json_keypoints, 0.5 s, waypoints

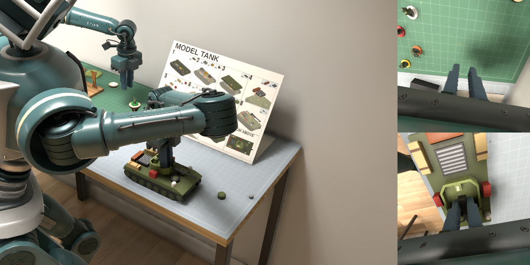R 358 -78 75, 5 -8 -100, 87 49 1, 14. L 418 378 92, -1 0 -100, 92 38 -1, 18. Base. Camera -118 -1010 888, 44 71 -56, 87 -48 7
{"right": {"points": [351.4, -69.2, 194.5, 343.0, -86.8, 74.9, 372.2, -70.2, 75.1]}, "left": {"points": [418.6, 377.5, 211.7, 435.4, 385.0, 91.6, 400.1, 370.5, 91.8]}, "base": [0.0, 0.0, 0.000]}

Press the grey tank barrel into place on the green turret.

{"right": {"points": [350.3, -69.4, 200.1, 336.4, -90.6, 80.3, 378.6, -66.7, 81.0]}, "left": {"points": [416.8, 393.6, 213.9, 447.9, 415.0, 93.6, 383.8, 372.4, 94.1]}, "base": [-0.5, 0.2, 0.000]}
